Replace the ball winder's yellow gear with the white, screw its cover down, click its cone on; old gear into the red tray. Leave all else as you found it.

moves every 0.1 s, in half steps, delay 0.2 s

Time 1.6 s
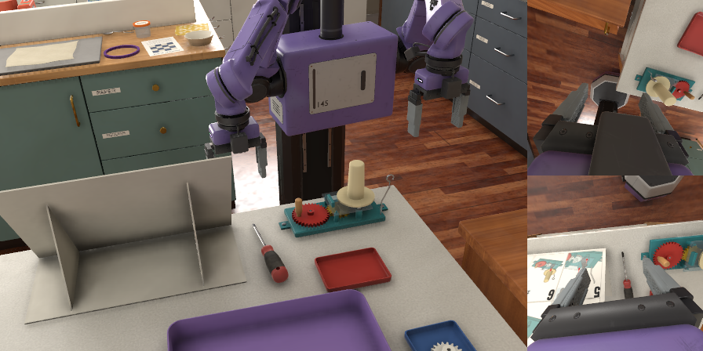C532 R477654490500600500595500531094e507572564 L583635501500600500405500469094e598578584

hold
R500496500 L500496500
R500488500e500488500 L500488500e500488500
R500476500e500476500 L500476500e500476500
R500460500e500460500 L500460500e500458500
R500446500e500448500 L500446500e500448500
R500432500e498440502 L500432500e500442500
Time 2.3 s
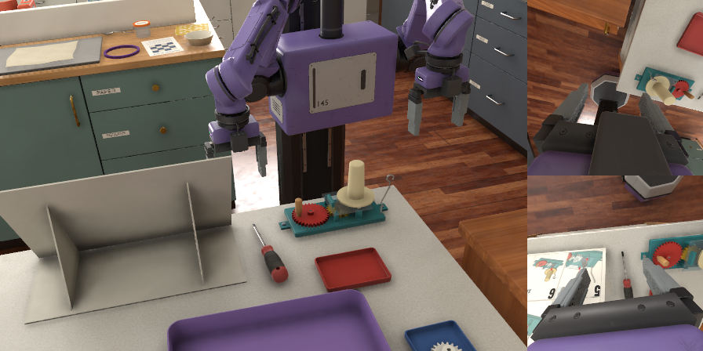C532 R477652489500600500595500531094e507570564 L583633501500600500405500469094e598575584

R500430500e498438504 L500430500e500440500
R500432502e498438502 L500434500e500440500
R500434502e500440502 L500434502e500440500
R500440500e500440500 L500440502e500440500
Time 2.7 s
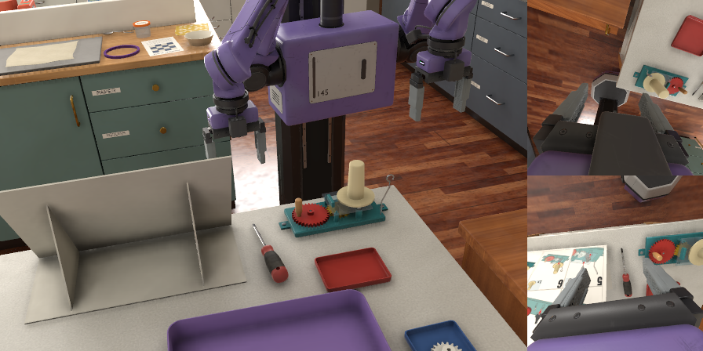C532 R477642489500600500595500531094e506560564 L583623501500600500405500469094e598566584

R500440500e500440500 L500440500e500440500
R500440500e500440500 L500440500e500440500
R500440500e500440500 L500440500e500440500
R500442500e500440500 L500442500e500440500
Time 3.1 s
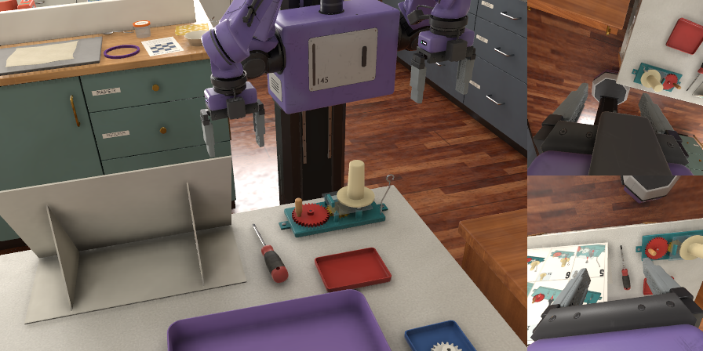C532 R477632490500600500595500531094e506551564 L583614501500600500405500469094e598557584

R500440500e500440500 L500440500e500440500
R500440500e500440500 L500440500e500440500
R500442500e500440500 L500442500e500440500
R500440500e500440500 L500440502e500440500
